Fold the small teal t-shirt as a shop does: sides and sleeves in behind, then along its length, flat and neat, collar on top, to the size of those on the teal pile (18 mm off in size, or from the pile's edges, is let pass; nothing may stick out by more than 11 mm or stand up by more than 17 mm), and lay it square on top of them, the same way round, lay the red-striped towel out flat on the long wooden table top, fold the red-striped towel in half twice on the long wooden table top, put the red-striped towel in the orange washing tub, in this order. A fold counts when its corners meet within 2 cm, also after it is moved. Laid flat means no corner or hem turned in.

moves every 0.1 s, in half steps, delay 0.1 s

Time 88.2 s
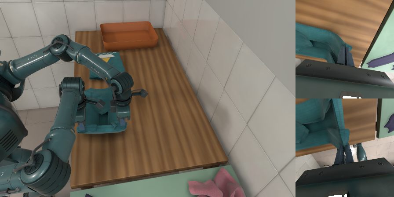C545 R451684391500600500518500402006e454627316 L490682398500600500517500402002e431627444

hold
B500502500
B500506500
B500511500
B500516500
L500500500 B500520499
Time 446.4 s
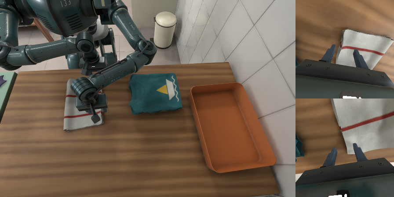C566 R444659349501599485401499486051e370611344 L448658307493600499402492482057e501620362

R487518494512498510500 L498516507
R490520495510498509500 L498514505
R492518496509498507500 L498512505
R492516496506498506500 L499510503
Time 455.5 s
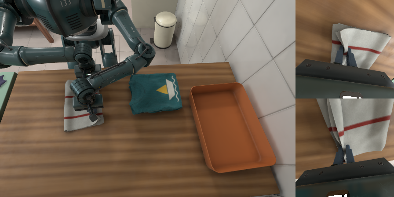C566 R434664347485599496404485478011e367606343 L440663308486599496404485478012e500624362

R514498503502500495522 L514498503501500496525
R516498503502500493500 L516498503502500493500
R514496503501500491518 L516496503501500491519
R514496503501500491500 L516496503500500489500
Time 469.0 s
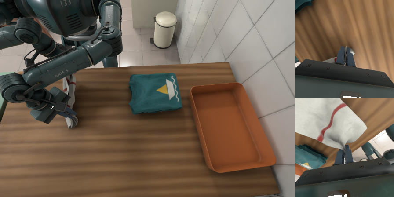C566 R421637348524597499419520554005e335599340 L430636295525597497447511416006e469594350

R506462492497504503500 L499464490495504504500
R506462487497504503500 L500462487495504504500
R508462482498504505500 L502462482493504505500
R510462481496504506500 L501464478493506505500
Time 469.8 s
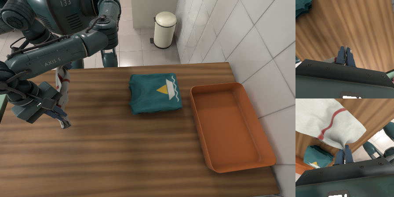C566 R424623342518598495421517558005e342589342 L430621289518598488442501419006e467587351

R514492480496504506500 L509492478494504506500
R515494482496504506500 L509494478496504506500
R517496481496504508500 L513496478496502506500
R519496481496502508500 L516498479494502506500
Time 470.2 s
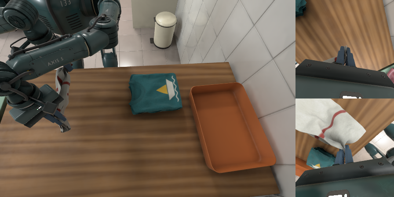C566 R427621338513599492422515560005e347586343 L432619284513598484439495421006e467587351

R521498482498502505500 L519498481494504506500
R521498482498502505500 L517498481496504506500
R519498482498502505500 L515498482496502506500
R517498483498502505500 L517498483496502506500
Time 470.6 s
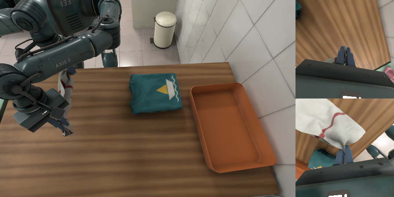C566 R431620334508599490422513561005e354584344 L435619280508598481438490422006e469587352

R518498485498502505500 L518498485495502504500
R519498487497502503500 L516500486497502503500
R517500488497502503500 L514500486497502503500
R513500489497502503500 L512500487497502503500
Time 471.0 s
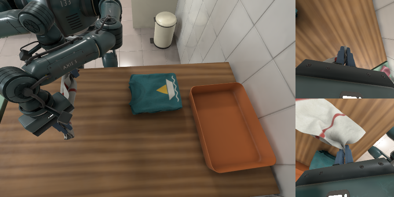C566 R435620330504599488422511562005e360583345 L439618277505597478437486423006e471588352

R508500493 L508500493
hold
hold
hold
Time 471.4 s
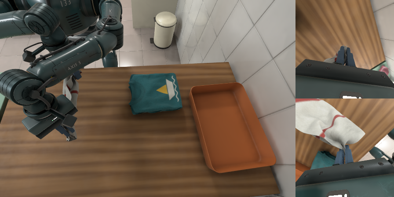C566 R437620329503599486423511562005e363583346 L441618275503597477437484424006e472588352

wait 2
L500498500
R500490500e500490500 L500490500e499484503
R500476500e500476500 L500476500e499470503
R498458501e501462502 L500460500e496460501
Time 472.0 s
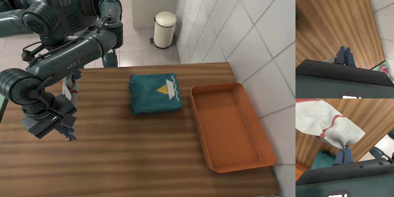C566 R436618328503599486423511562005e363582346 L441617275504597477437484424006e471587352

R500450500e501456502 L500452500e494458500
R500454500e503458501 L500454500e496458499
R501462502e502462499 L500460500e500462500
R501466502e499462498 L500464500e500462500
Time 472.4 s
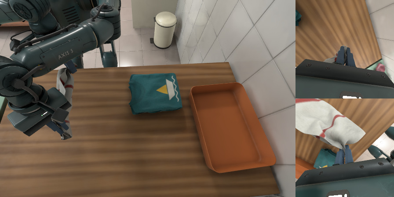C566 R436609329503599486423511562005e363574347 L441607275504597477437484424006e471578352

R500464500e500462500 L500464500e500462500
R500464500e500464500 L500466500e500464500
R500466500e499466498 L499466498e499466498
R500470500e499466496 L500470500e504466499
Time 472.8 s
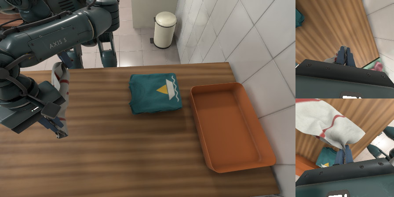C566 R436601329503599486423511562005e363566347 L441600275504597477437484424006e471570352

R500480500e499474496 L500480500e506474498
hold
hold
hold
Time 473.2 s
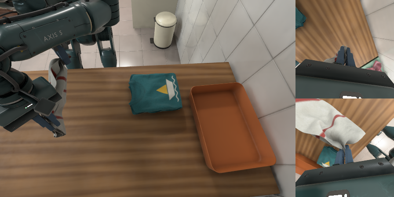C566 R437598329503599486423511562005e363561346 L441597275504597477437484424006e471565352

hold
hold
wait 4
B499502500
B500505500
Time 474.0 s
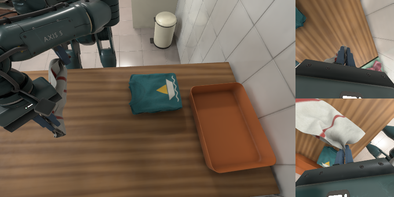C566 R436598329503599486423511562005e363561346 L441596275504597477437484424006e471565352

B500509500
B500511500
B500513500
B501516500
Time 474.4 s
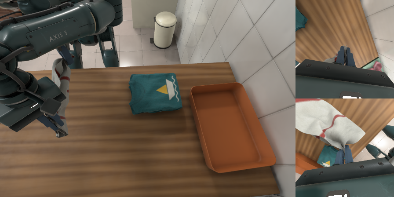C566 R440598329503599486423511562005e366561346 L444597276504597477437484424006e474565352

B501519500
B501521500
B501523500
B501525500
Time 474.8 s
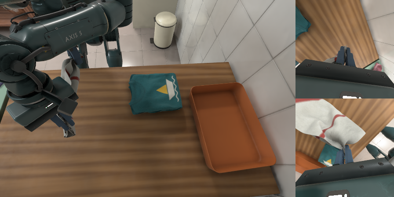C566 R447598329503599486423511562005e373561347 L451597276504597477437484424006e482565353

B500528500
B500530500
B501532499
B502533499
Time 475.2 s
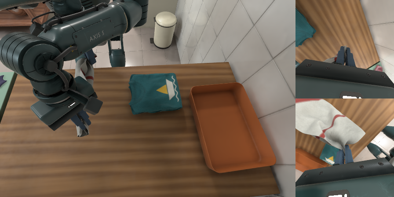C566 R459598330503599486423511562005e385561347 L463596277504597477437484424006e494565353

B501534500
B501536500
B501538500
B501538500
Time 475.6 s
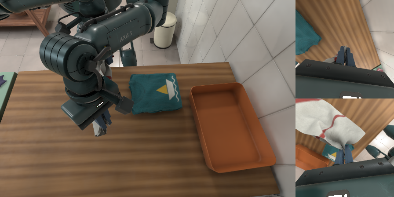C566 R473598330503599486423511562005e399561348 L477596277504597477437484424006e508565354

B501539500
B501540500
B501541500
B501541500
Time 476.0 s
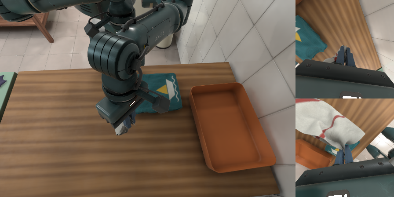C566 R489598331503599486423511562005e416561349 L494596278504597477437484424006e525565354

B502541499
B502541499
B501541500
B501541500
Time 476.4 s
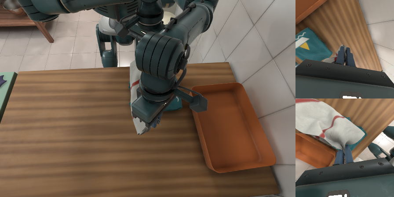C566 R507598332503599486423511563005e433561349 L511596278503597477437484424006e542565355

B501540500
B501539500
B501538500
B501537500
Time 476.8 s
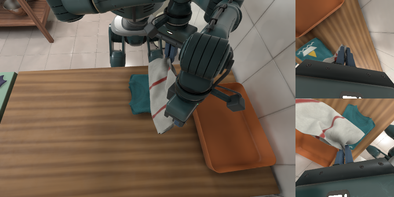C566 R524598332503599486423511563005e450561350 L528596279503597477437484424006e559565356

B501536500
B501535500
B501533499
B501531500
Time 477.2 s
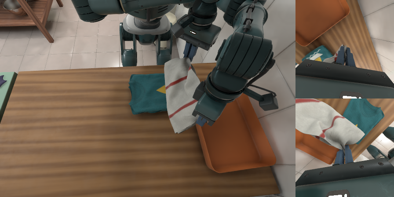C566 R540598333503599486423511563005e466561351 L544596280503597477437484424006e574565356

B501530500
B501527500
B501525500
B501523500
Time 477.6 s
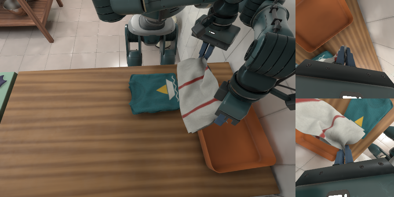C566 R552598334503599486423511563005e478561351 L556596280503597477437484424006e587565357

B501521500
B501518500
B500516500
B500513500
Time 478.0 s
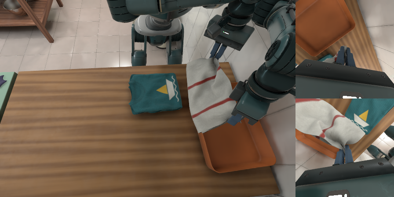C566 R561598334503599486423511563005e487561352 L565596281503597477437484424006e596565357

B500511500
B501508500
B500505499
hold
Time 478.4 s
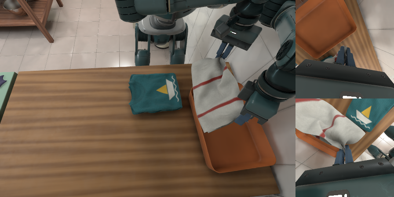C566 R566598334503599486423511563005e492561352 L570596281503597477437484424006e601565357

hold
hold
hold
hold
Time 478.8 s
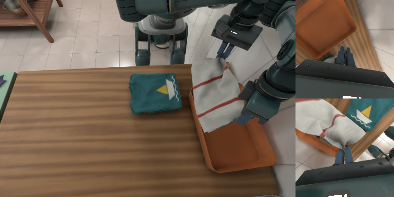C566 R566598334503599486423511563005e492561352 L570596281503597477436484424006e601565357

hold
hold
hold
hold
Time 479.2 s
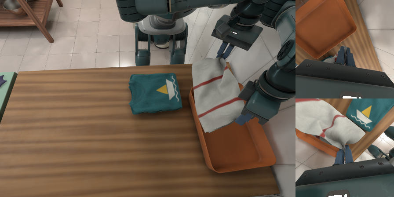C566 R566598334503599486423511563005e492561352 L570596281503597477436484424006e601565357

hold
hold
hold
hold
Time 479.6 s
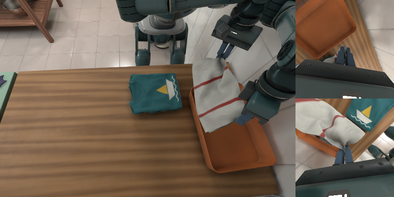C566 R566598334503599486423511563005e492561352 L570596281503597477436484424006e601565357

hold
hold
hold
hold
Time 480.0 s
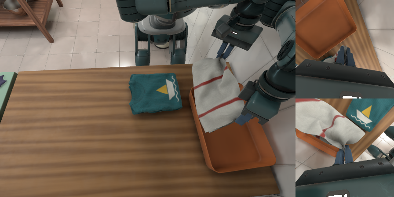C566 R566598334503599486423511563005e492561352 L570596281503597477436484424006e601565357

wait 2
B504504508
B510509520
B513512526
B509509519
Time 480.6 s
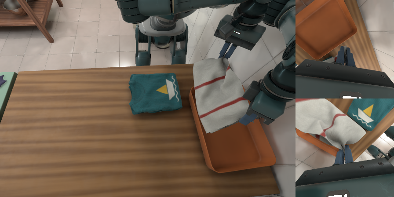C566 R570597334503599486421511561005e496561350 L575596281504597477438484423006e605565358

hold
hold
hold
hold
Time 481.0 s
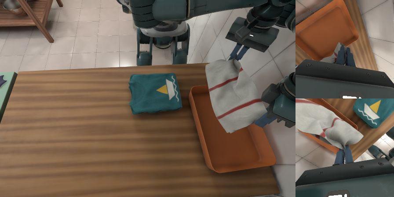C566 R576598333503599486419511558005e502561346 L583596280505597477441484421006e610565358

hold
hold
hold
hold
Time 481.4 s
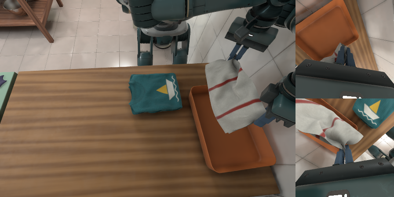C566 R576598333504599487419511558005e501561346 L583596280505597477441484421006e610565358

hold
hold
hold
hold
